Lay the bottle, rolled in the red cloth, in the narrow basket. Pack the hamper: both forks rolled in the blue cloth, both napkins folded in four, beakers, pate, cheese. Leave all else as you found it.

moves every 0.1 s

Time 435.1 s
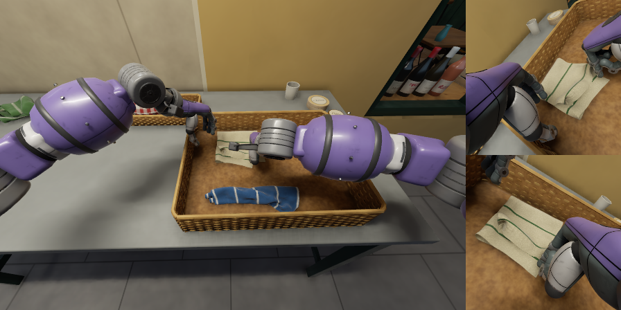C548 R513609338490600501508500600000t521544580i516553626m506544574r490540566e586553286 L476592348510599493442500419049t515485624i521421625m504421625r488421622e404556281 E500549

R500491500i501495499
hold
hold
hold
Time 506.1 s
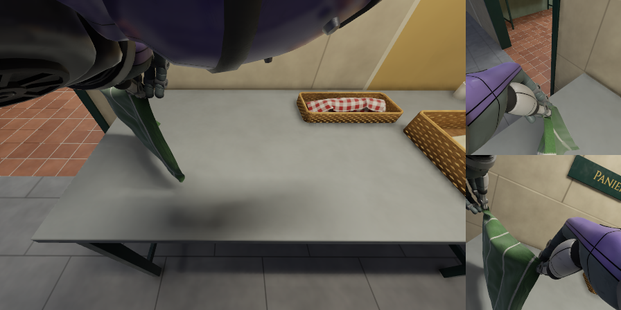C548 R464533310479589540510461592000t514544624i520553626m503547625r488547621e542492292 L416533350526587542592490463000t517454625i522444627m503449627r487453622e386525268 E500549

hold
hold
hold
hold
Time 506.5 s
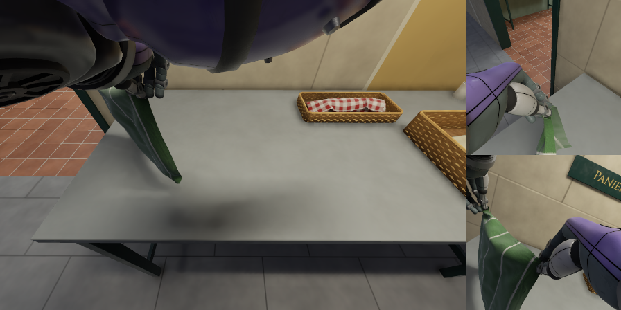C548 R464533310479589540510462592000t514544624i520553626m503547625r488547621e542492292 L416533350526587542592490463000t517454625i522444627m503449627r487453622e386525268 E500549

hold
hold
hold
hold
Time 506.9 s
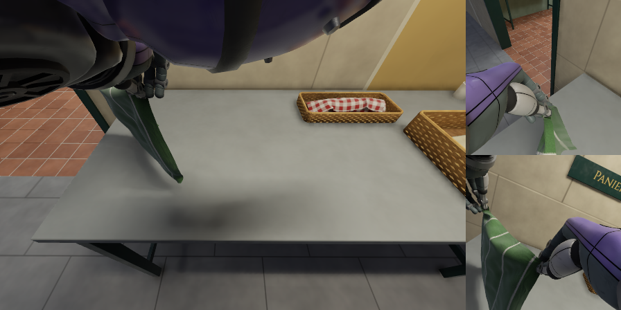C548 R464533310479589540510461592000t514544624i520553626m503547625r488547621e542492292 L416533350526587542592490463000t517454625i522444627m503449627r487453622e386525268 E500549

hold
hold
hold
hold
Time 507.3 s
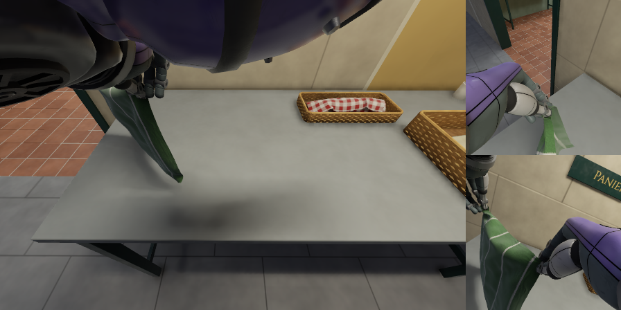C548 R464533310479589540510461592000t514544624i520553626m503547625r488547621e542492292 L416533350526587542592490463000t517454625i522444627m503449627r487453622e386525268 E500549

hold
hold
hold
hold
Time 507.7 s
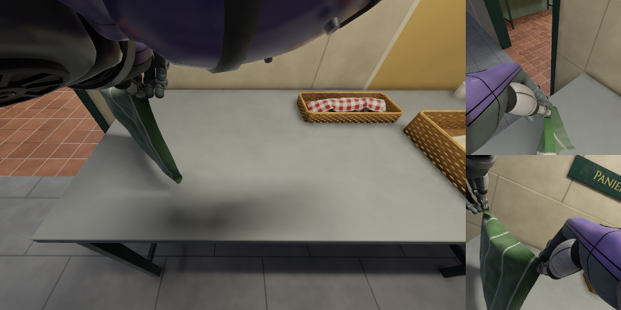C548 R464533310479589540510461592000t514544624i520553626m503547625r488547621e542492292 L416533350526587542592490463000t517454625i522444627m503449627r487453622e386525268 E500549

hold
hold
hold
hold
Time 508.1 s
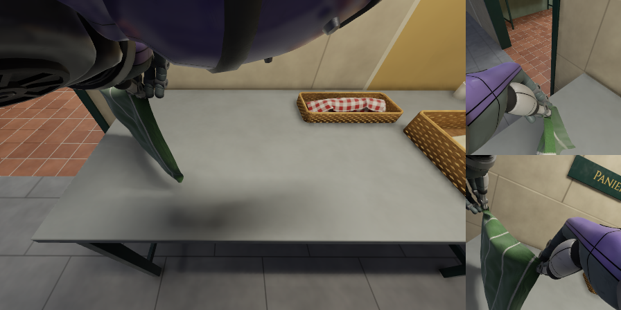C548 R464533310479589540510461592000t514544624i520553626m503547625r488547621e542492292 L416533350526587542592490463000t517454625i522444627m503449627r487453622e386525268 E500549

hold
hold
hold
hold
hold
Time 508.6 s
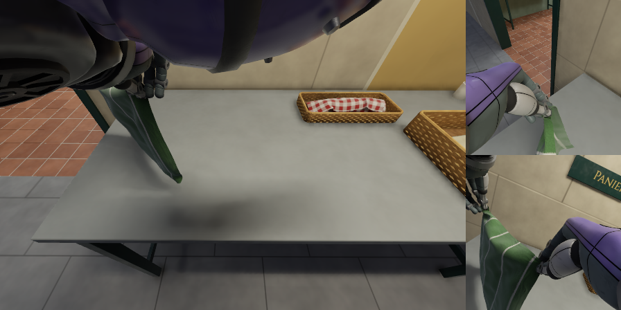C548 R464533310479589540510461592000t514544624i520553626m503547625r488547621e542492292 L416533350526587542592490463000t517454625i522444627m503449627r487453622e386525268 E500549

R502507502 L503507502
R505513503 L506513504
R507515504 L507515505
R507515504e506505503 L507515504
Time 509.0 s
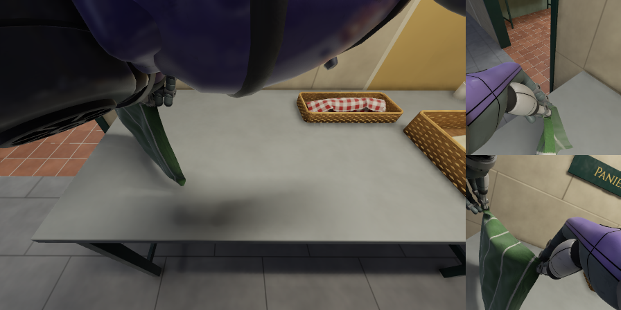C548 R466538311479589540510462592000t514544624i520553626m503547625r488547621e544495293 L419539351526587541592490463000t517454625i522444627m503449627r487453622e386527269 E500549

R507514505e506504502 L507514504
R508513505 L508513505
R510511506 L510511506
R511509507 L511509507
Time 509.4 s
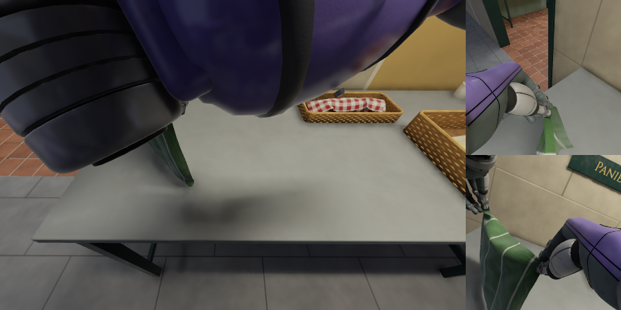C548 R470544314479589540510461592000t514544624i520553626m503547625r488547621e547497294 L422544354526587542592490463000t517454625i522444627m503449627r487453622e388529271 E500549

R512508507 L511508507
R512507507 L512507508
R512506508 L512506508
R512506508 L512505508e508498509
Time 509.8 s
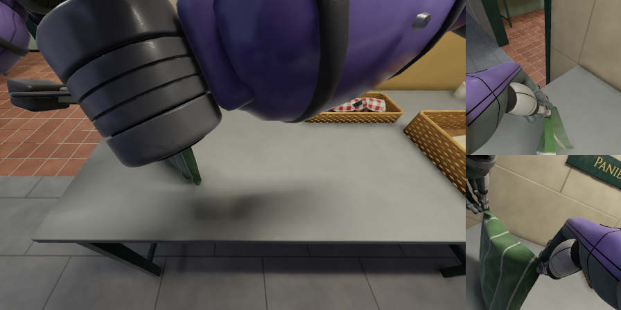C548 R475547317479589540510461592000t514544624i520553626m503547625r488547621e553499295 L427547357526587541592490463000t517454625i522444627m503449627r487453622e391531275 E500549

R513506508 L512505508
R513505508 L513505508
R513505508e514501498 L513506508
R512506508 L513506508
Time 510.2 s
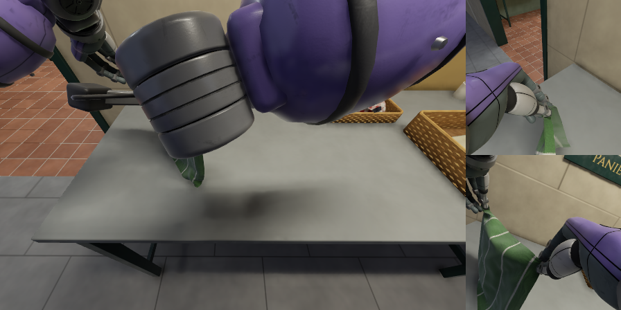C548 R480549320479589540510461592000t514544624i520553626m503547625r488547621e559501295 L433549360526587541592490463000t517454625i522444627m503449627r487453622e395531279 E500549

R512505508 L512506508
R513506507 L512506508
R513506508 L512506508
R512506507 L512505507
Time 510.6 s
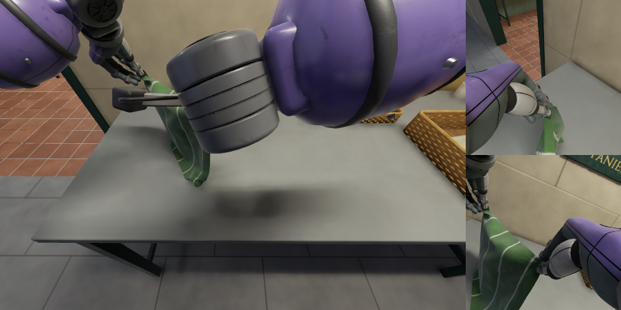C548 R486552324479589540510462592000t514544624i520553626m503547625r488547621e566503294 L438552364526587541592490463000t517454625i522444627m503449627r487453622e399532283 E500549

R507504504 L508503504
hold
hold
hold
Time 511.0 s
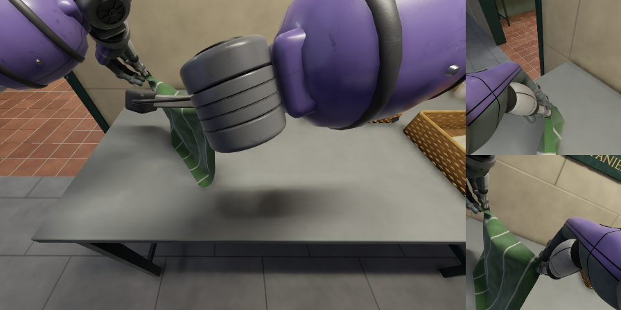C548 R487553324479589540510461592000t514544624i520553626m503547625r488547621e568504294 L440552365526587542592490463000t517454625i522444627m503449627r487453622e401532284 E500549

hold
hold
hold
hold
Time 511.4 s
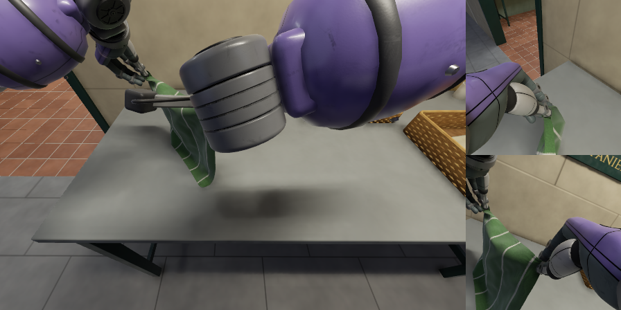C548 R487553324479589540510461592000t514544624i520553626m503547625r488547621e568504294 L440552365526587542592490463000t517454625i522444627m503449627r487453622e401532284 E500549

hold
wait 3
R504503506 L503503506499502500500
R507506511 L506506511499505501500
R509508513 L508508513499507501500
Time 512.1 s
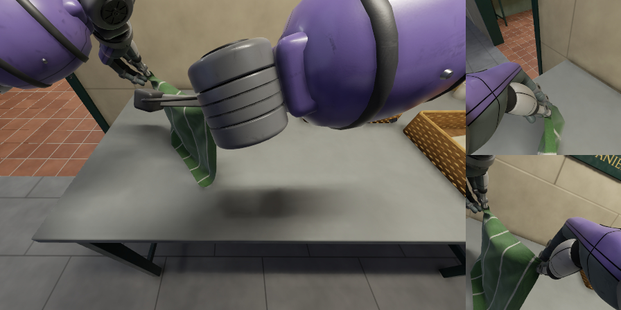C548 R488554327479589540510462592000t514544624i520553626m503547625r488547621e569506294 L441554367527588540591490460000t517454625i522444627m503449627r487453622e402532285 E500549

R508507512e509503498 L508508512500507500500
R508508511e508503498 L508508512500507500500
R508507512e508504498 L508508512499507501500
R508508512 L508507513499507501500
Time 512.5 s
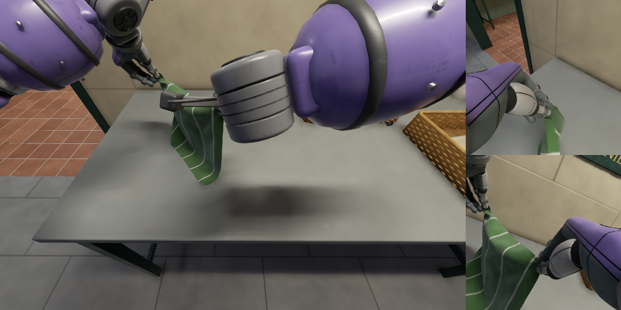C548 R492557332479589540510462592000t514544624i520553626m503547625r488547621e573508293 L444557372530588536586490451000t517454625i522444627m503449627r487453622e405534287 E500549

R508507512 L507507513499506500500
R508507512 L507507512500506500500
R508508512 L508508512500507501500
R508508512 L508507512499507501500
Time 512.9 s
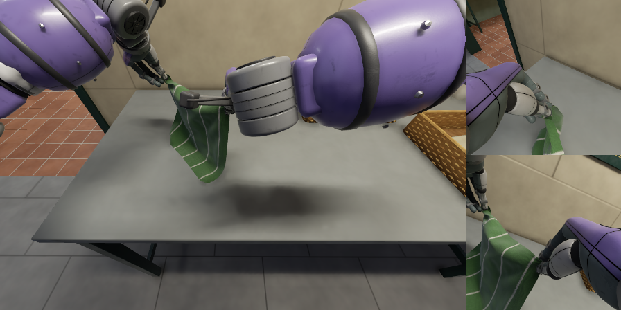C548 R495560337479589540510462592000t514544624i520553626m503547625r488547621e577510293 L448560377533589532581491442000t517454625i522444627m503449627r487453622e408535289 E500549

R508507512 L508507512499507500500
R508507512 L508507512500507500500
R508508511 L507507512500506500500
R509508511e505504498 L508508512
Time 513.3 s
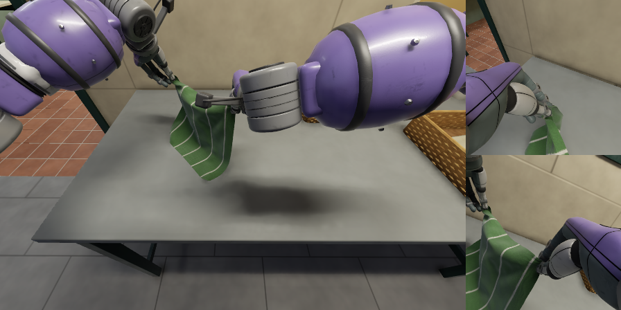C548 R499564342479589540510462592000t514544624i520553626m503547625r488547621e580513292 L451563382536589527575490435000t517454625i522444627m503449627r487453622e412536291 E500549

R509508511e505503498 L509508511500501500500
R509508510e505504498 L508508510
R509509510 L508509510
R508509510 L509510510
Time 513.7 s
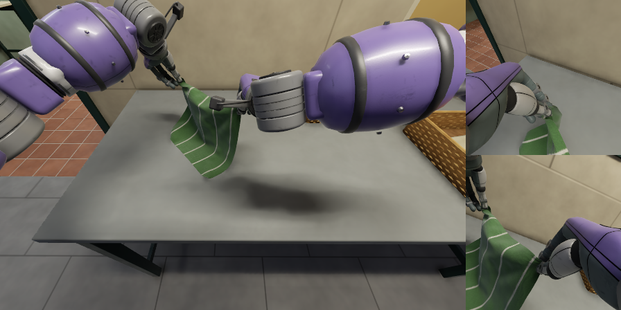C548 R502568347479589540510462592000t514544624i520553626m503547625r488547621e582515291 L455567387536590526574490434000t517454625i522444627m503449627r487453622e417537294 E500549

R508508510 L509508510
R509509510 L509509510
R510509510 L509509511
R509508510 L508508510
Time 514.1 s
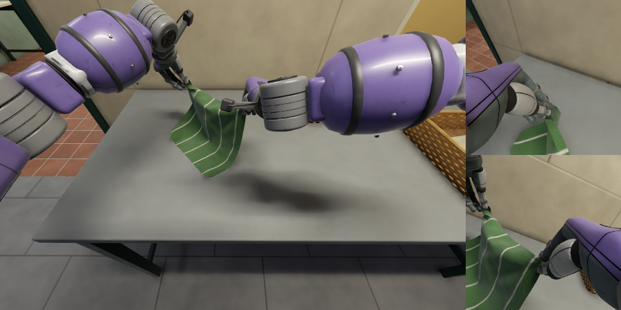C548 R506571351479589540510462592000t514544624i520553626m503547625r488547621e585518290 L458571391536590526574490434000t517454625i522444627m503449627r487453622e423538296 E500549

R509508511 L509508510
R509508510 L509508510
R508508509 L508508510
R504505505e500501500 L505505506
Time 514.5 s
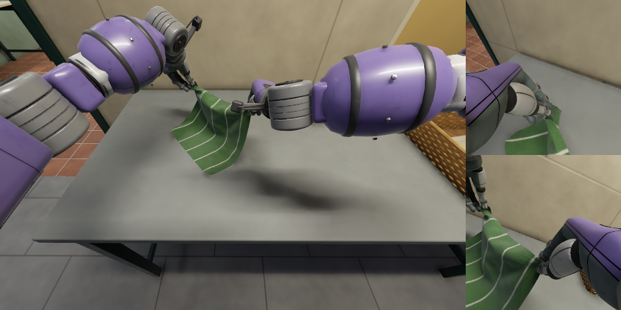C548 R510575355479589540510462592000t514544624i520553626m503547625r488547621e586521289 L462575396536590526574490434000t517454625i522444627m503449627r487453622e431538298 E500549

R501502502e500498500
Le499496501
hold
hold
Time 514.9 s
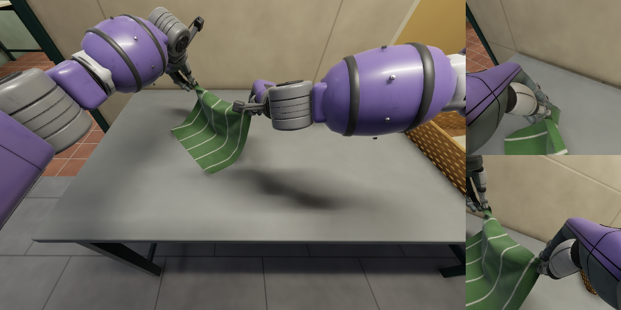C548 R510575356479589540510461592000t514544624i520553626m503547625r488547621e586520290 L463575396536590527575490434000t517454625i522444627m503449627r487453622e431537299 E500549

hold
R500500500
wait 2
R500500500500500499500 L500501500
R496504498501501498500 L500504502500499500500
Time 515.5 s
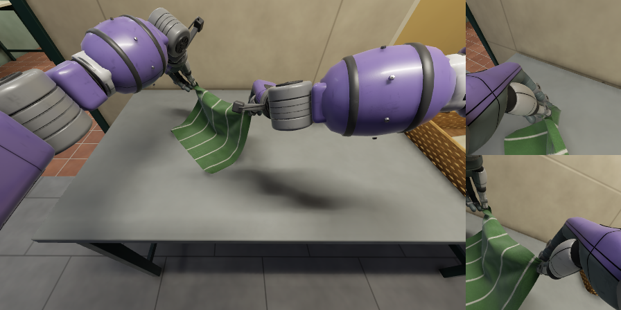C548 R510575356480589540510461592000t514544624i520553626m503547625r488547621e586520290 L463575396536589527575490434000t517454625i522444627m503449627r487453622e431537299 E500549

R492507496503502497500 L501507504500497500500
R490509494503503497500 L502509505500497500500
R491509494503503497500 L502509505500497501500
R491509495503503497500 L501508504500497501500
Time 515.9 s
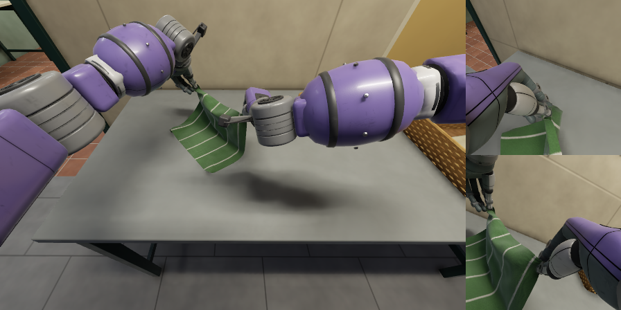C548 R506579354486588545512457589000t514544624i520553626m503547625r488547621e581523293 L463579398534590528578490438000t517454625i522444627m503449627r487453622e435538299 E500549

R490509495503503496500 L502508503500496500500
R489509494503503496500 L500509502500496500500
R489509493503503497500e481504508 L498509500500497500500
R489509493502502498500 L495509498
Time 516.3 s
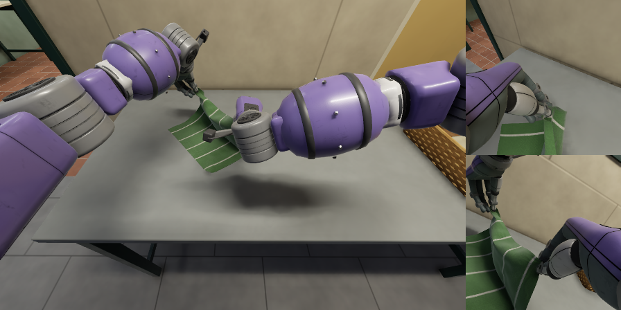C548 R502583351492587549513452587000t514544624i520553626m503547625r488547621e573525296 L463582399533590530580490442000t517454625i522444627m503449627r487453622e438539300 E500549

R488509492 L492509496
R488510492 L490510494
R487509491 L489510492
R488509491 L488509491
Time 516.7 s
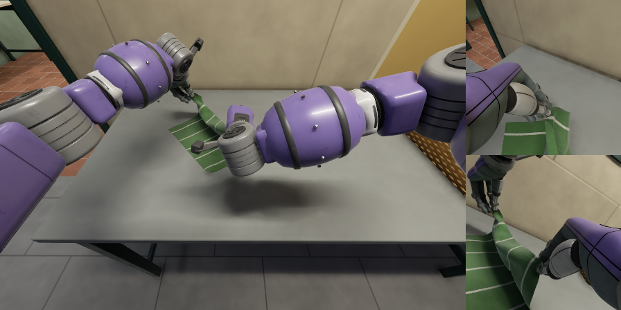C548 R497587348492587549513452587000t514544624i520553626m503547625r488547621e568529298 L459587396533590530581490442000t517454625i522444627m503449627r487453622e432542298 E500549

R487510490 L487509491
R488510491e487507503 L487509491
R488510491e485505503 L488510491
R489510491 L489511491
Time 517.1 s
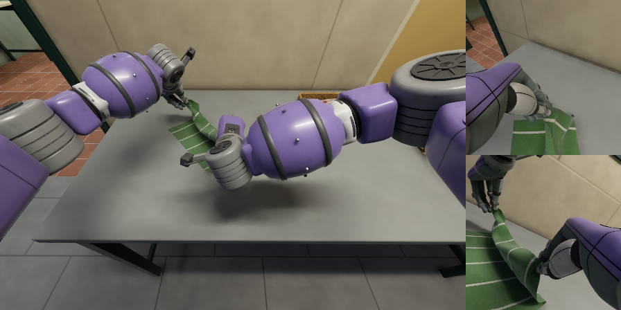C548 R491591344492587549513452587000t514544624i520553626m503547625r488547621e562532300 L453591392533590530581490441000t517454625i522444627m503449627r487453622e425546295 E500549

R489511492 L489512491
R489512493 L489512492
R489513492 L489512493
R490512492 L490511493
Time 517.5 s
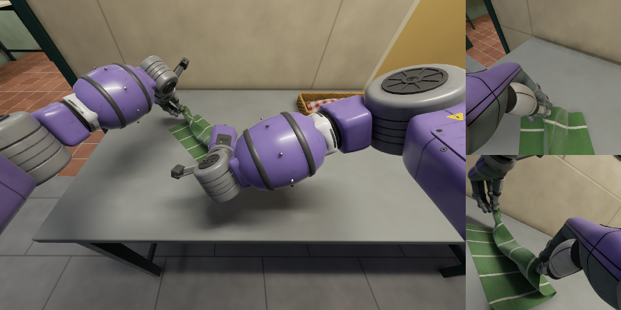C548 R487597340492587549513452587000t514544624i520553626m503547625r488547621e557537300 L449596389533590530580490441000t517454625i522444627m503449627r487453622e419549292 E500549

R491512492 L490512492
R491511493 L491512493
R491511493e488506501 L491512493
R491512493 L491511494e491502495
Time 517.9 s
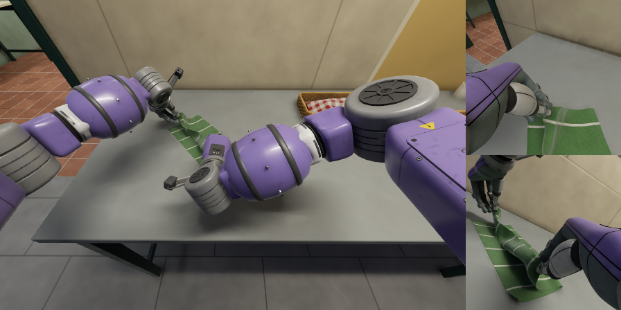C548 R483601337492587549513452587000t514544624i520553626m503547625r488547621e552540300 L445601385533590530580490441000t517454625i522444627m503449627r487453622e414551289 E500549

R492511495 L492511494e492501495
R493511495 L493510495
R493511495 L493513495
R493510495 L493511496
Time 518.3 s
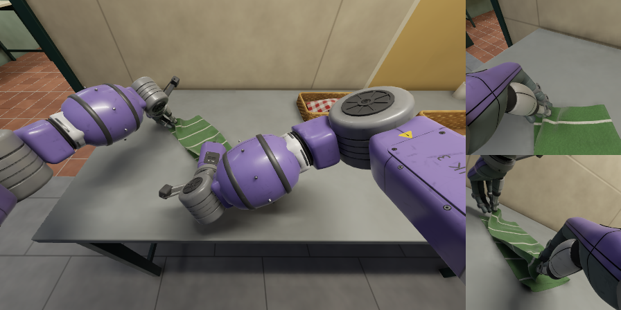C548 R480606335492587549513452587000t514544624i520553626m503547625r488547621e548544300 L441606383533590530580490441000t517454625i522444627m503449627r487453622e412553287 E500549

R494510495 L494510496
R496506497 L497506497
L499502499
hold
hold
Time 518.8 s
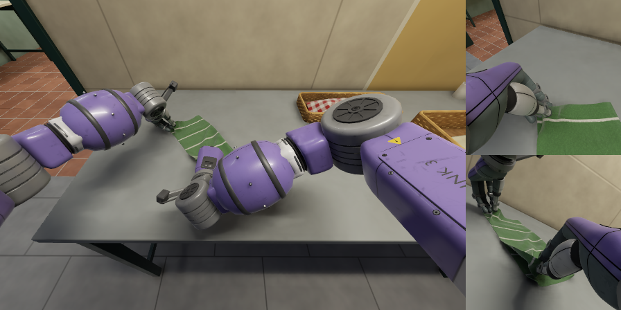C548 R478608334492587549513452587000t514544624i520553626m503547625r488547621e546546299 L440608382533590530580490441000t517454625i522444627m503449627r487453622e410554286 E500549

hold
R501502500 L500501500
R501504499e503508498 L500502500
R501505499e504512497 L500503500
R501504499t503514495e504510498 L500503500
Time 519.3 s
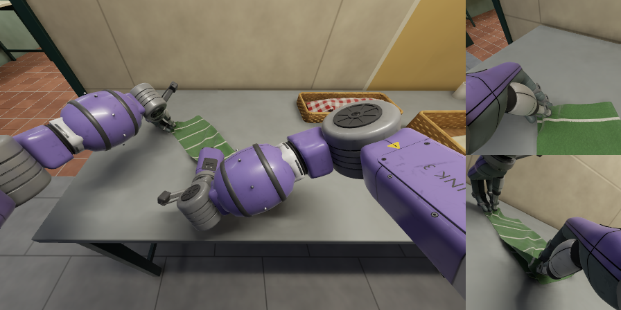C548 R479610334492587549513452587000t514544624i520553626m503547625r488547621e547549299 L440609382533590530580490441000t517454625i522444627m503449627r487453622e411554286 E500549

Rt502507497i500494498m501501499r499505501e502505499 Lt499492497i498508497m501502498r500495500
Rt502494499i501507500m500511500r499512501 L499500500t499506499i499498498m501492498r500489500
R500499500t501486500i501512499m499517500r500515501 Lt499515500i499491499m501486500r500484501
Rt501484501i500513499m500516501r501510499 Lt499518499i500491499m501487499r500490500
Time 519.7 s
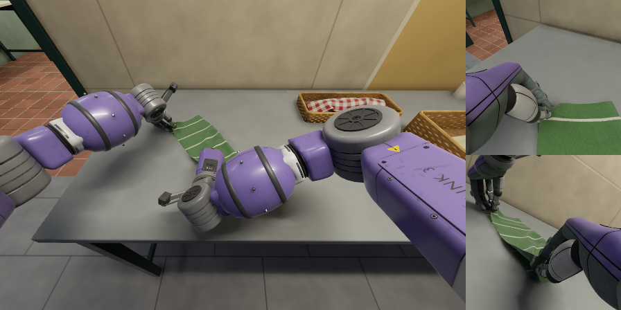C548 R479610333492587549513452587004t515539623i521558626m503556625r487558622e547550299 L440609382533590530580490441002t516459625i521442626m504442625r487443622e410554286 E500549

Ri500508499m501511500r501508499 Lt499514500m500492500r500491500
Rt500496500i500503500m501504500 Lt499506500
hold
Ri500499500 Lm500501500
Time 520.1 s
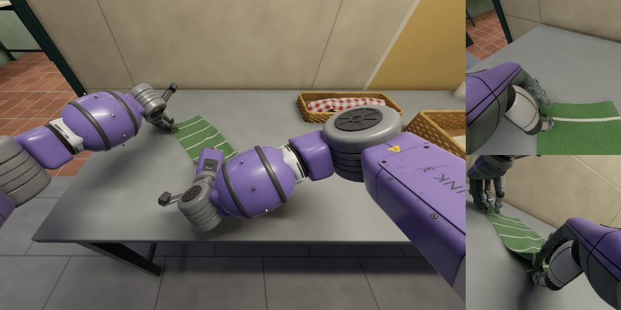C548 R479610333492587549513452587023t515528624i521566625m504566625r488565621e547550299 L440609382533590530580490441023t515472625i521434626m504434625r487434622e410554286 E500549

L500500499
R500499500 L499500499
hold
R500499499 L499500500
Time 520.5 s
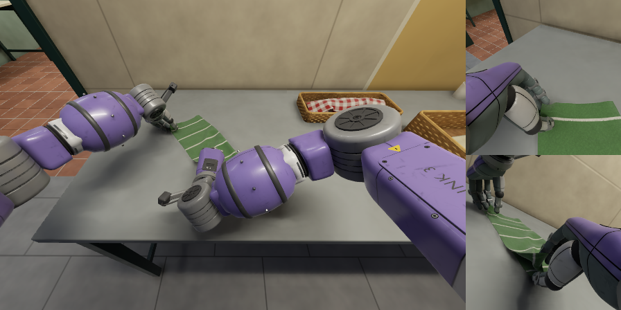C548 R479609333492587549513452587022t515528624i521565625m504566625r488566621e547550299 L440609382533590530580490441022t515472625i521434626m504435625r487434622e410554286 E500549

R500499499 L499500500
R500499499 L498499499
R499499497 L496499498
R499498494 L494499498
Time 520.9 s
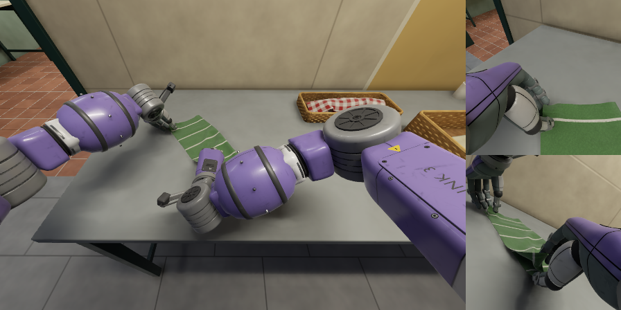C548 R479609332492587549513452587022t515528624i521565625m504566625r488566621e547550299 L439609382533590530581490442022t515472625i521434626m504435625r487434622e409554285 E500549

R499498492 L494498498
R499498492 L493498497
R498499492 L493498497
R498499492 L493499498
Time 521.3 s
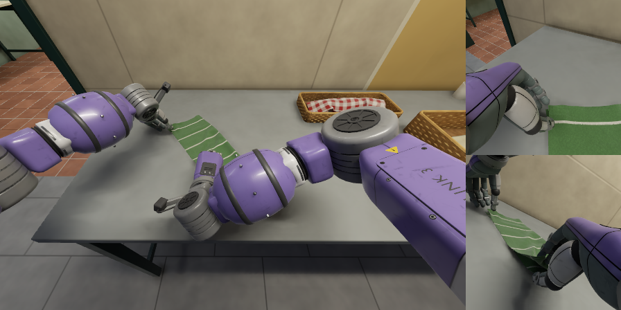C548 R478608329492587549513452587022t515528624i521565625m504566625r488566621e547551298 L435608381533590530580490441022t515472625i521434626m504435625r487434622e407554284 E500549

R498498492 L493499498
R499497492 L493497497
R503491492e501494501 L492491497
R506485491e505490503 L491485497
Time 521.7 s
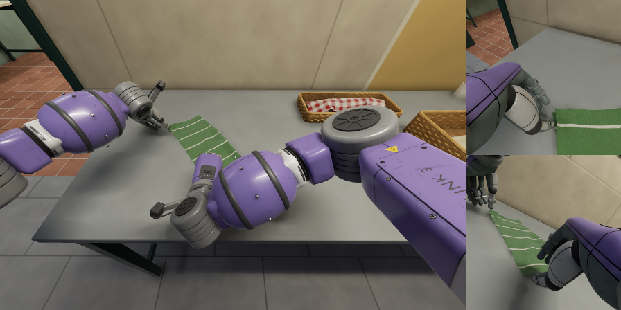C548 R479605325492587549513452587022t515528624i521565625m504566625r488566621e547551298 L432606379533590530580490441022t515472625i521434626m504435625r487434622e404553282 E500549

R508482492e507489503 L491481497e490489496
R508482492 L491482496e490489496
R509481492 L490480497
R508483492 L492483497
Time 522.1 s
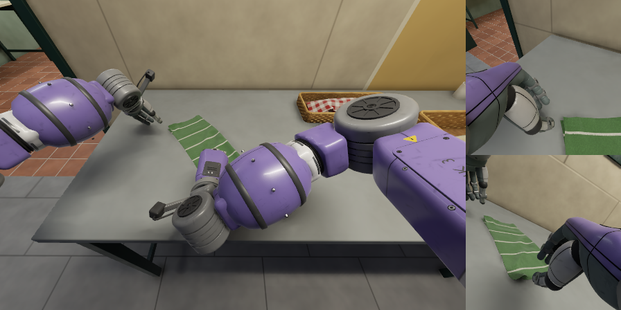C548 R482597321492587549513452587022t515528624i521565625m504566625r488566621e550546299 L428597378533590530580490441022t515472625i521434626m504435625r487434622e400549281 E500549

R505489496 L495488498
hold
R500500500
hold
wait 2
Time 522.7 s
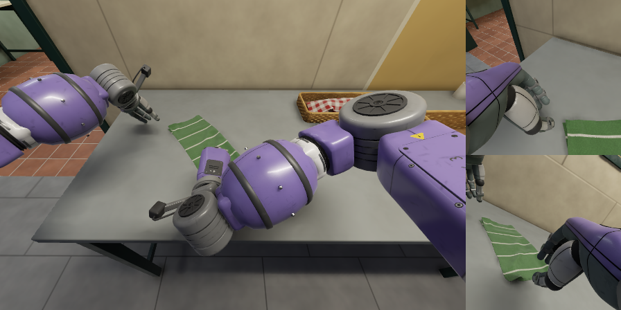C548 R483596321492587549513452587022t515528624i521565625m504566625r488566621e551545300 L427595378533590530580490441022t515472625i521434626m504435625r487434622e399548280 E500549

B497502500
B486508499
B471516498
B460523497
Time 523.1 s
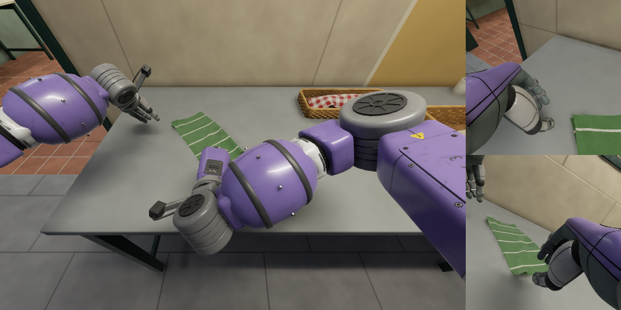C549 R483596320492587549513453587022t515528624i521565625m504566625r488566621e550545298 L427596377532590529581490442022t515472625i521434626m504435625r487434622e398548279 E500549

B457525498
B462521498
L501502503 B473514498
B488506499
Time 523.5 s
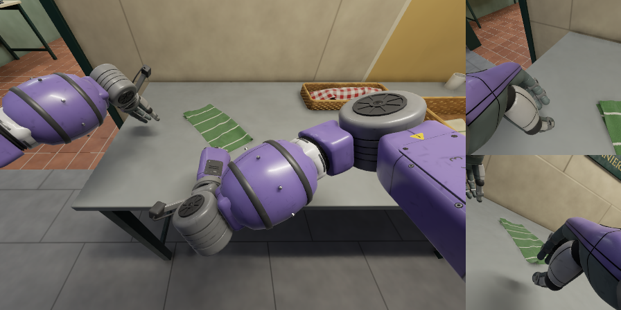C548 R483596321492587549513452587022t515528624i521565625m504566625r488566621e552545300 L428595378533590530580490441022t515472625i521434626m504435625r487434622e400548281 E500549

hold
hold
hold
hold
